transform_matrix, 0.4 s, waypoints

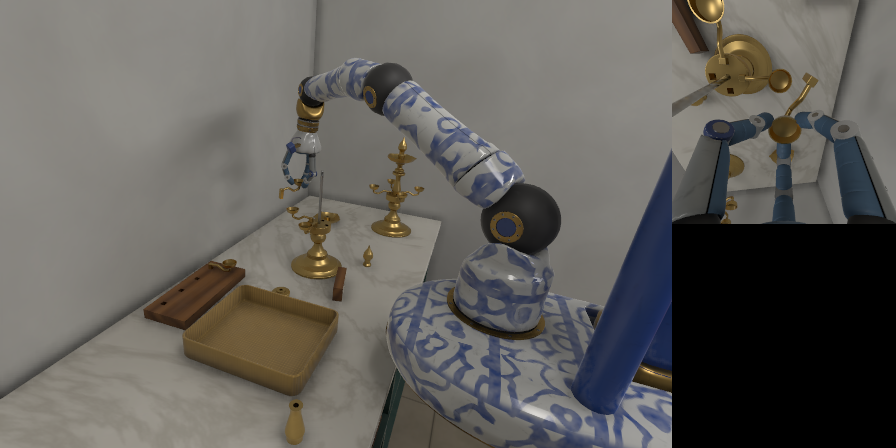R 601 -342 241, 11 -1 -99, 87 -49 10, 28, tips 0 -22 146, 19 11 146, -19 11 146. Base. Camera 150 614 555, 30 -87 -39, -93 -36 7
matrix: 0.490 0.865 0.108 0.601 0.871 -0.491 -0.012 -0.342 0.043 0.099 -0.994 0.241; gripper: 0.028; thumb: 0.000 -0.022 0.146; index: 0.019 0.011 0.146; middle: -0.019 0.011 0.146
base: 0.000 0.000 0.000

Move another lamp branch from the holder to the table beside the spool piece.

matrix: 0.169 0.985 0.037 0.540 0.986 -0.169 -0.005 -0.396 0.002 0.037 -0.999 0.226; gripper: 0.013; thumb: 0.000 -0.010 0.141; index: 0.003 0.002 0.138; middle: -0.005 0.003 0.139
